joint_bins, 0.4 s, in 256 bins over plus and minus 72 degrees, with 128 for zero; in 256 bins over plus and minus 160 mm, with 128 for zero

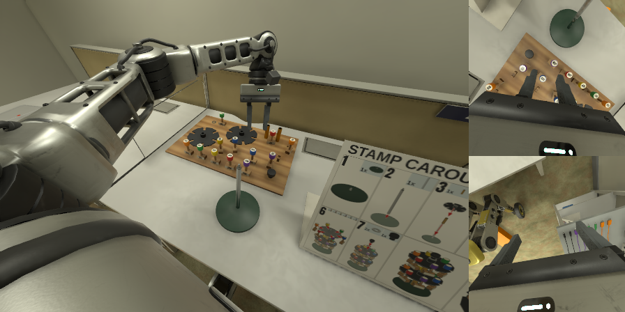R joints 105 33 64 108 72 102 34, 57 -572 282, 0 0 -100, 0 -100 0, 110. L joints 94 33 -90 63 -69 103 -116, 504 199 196, -31 -19 -93, -51 86 0, 38. Torso joints 350. Base. Head 31 45. Camera 110 42 476, 61 37 -70, 52 -85 0

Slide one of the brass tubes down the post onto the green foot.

128 128 128 128 128 128 128 255 123 125 130 110 133 123 142 88 128 128 128 128 128 128
